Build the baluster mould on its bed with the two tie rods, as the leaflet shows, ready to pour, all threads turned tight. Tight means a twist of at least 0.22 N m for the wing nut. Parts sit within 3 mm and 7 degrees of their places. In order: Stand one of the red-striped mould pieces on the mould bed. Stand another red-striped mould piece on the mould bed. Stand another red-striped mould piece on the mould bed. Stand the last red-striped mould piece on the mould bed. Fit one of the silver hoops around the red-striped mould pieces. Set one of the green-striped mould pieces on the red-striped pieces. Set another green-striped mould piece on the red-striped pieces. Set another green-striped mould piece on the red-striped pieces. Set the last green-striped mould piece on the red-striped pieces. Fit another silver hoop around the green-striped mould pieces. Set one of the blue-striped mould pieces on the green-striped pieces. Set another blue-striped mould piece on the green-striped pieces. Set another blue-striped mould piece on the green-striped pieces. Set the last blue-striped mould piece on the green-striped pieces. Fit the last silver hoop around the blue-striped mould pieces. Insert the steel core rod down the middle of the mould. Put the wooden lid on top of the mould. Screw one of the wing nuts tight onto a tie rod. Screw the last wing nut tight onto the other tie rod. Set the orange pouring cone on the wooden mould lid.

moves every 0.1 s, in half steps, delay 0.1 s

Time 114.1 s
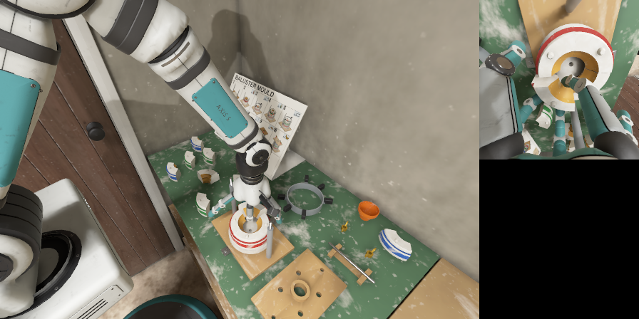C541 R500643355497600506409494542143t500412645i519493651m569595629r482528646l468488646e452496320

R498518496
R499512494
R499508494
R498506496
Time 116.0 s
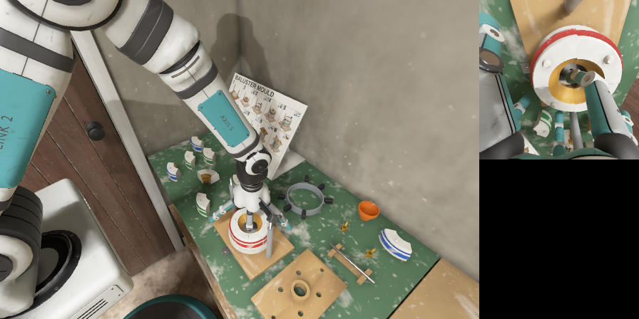C541 R500648354497600506409494542158t500382629i529490649m569595629r462552649l438480649e456499322

Rt500495496i498501498r494508498l492497498
Rt500498498
hold
R498490499
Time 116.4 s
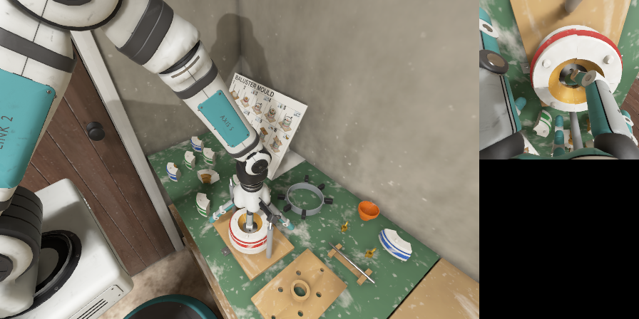C541 R500648354497600506409494542158t500377625i527491647m569595629r456560647l429477647e456499322

R498478499t500501501
R501448498500502500500
R504420501500506500500
R516400505500520500500t500501500
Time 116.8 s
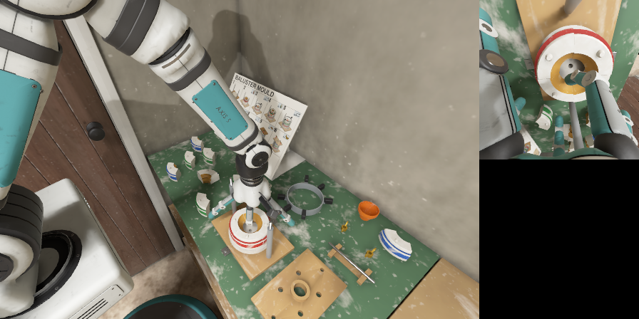C541 R500640354497600506410495543158t500378626i527491647m569595629r456561647l429477647e453496320

R530396513498538499500
R548406522497558501500t500502501
R560428530497572501500t500503502
R566458531497580501500
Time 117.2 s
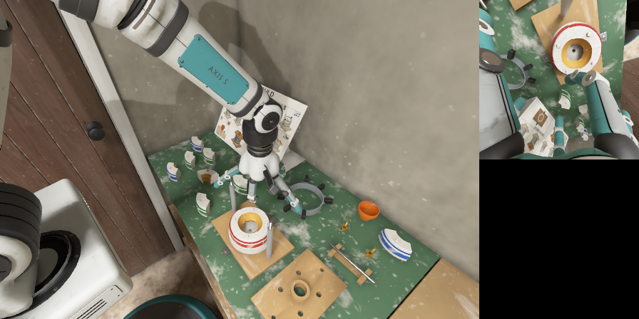C541 R508620358499600506429495570158t500380627i527491647m569595629r456561647l429477647e444489314

R566482531497580501500
R566496531497580501500
R564504530497580501500
R564524530497582501500
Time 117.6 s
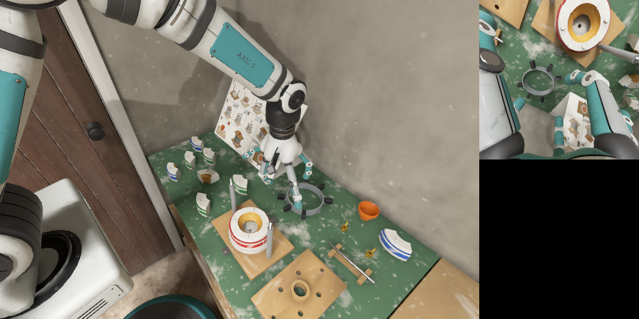C541 R522616365501600503480498598158t500382628i527491647m569595629r456561647l429477647e450493318

R565550528499582502500
R565578528499580502500
R564596530500580500500
R560600530500574500500
